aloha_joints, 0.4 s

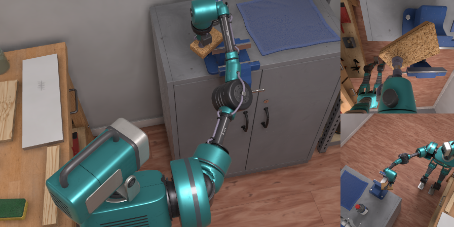R joints 124 37 -53 43 -122 110 -16, 598 -328 1070, 19 -4 -98, 25 -96 9, 0. Torso joints 377. Camera -401 -102 2069, 59 -6 -80, -18 -98 -6
[2.163, 0.641, -0.919, 0.749, -2.122, 1.914, -0.285, 0.00, 0.377]

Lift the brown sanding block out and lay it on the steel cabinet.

[2.142, 0.569, -0.944, 0.719, -2.101, 1.870, -0.527, 0.00, 0.377]
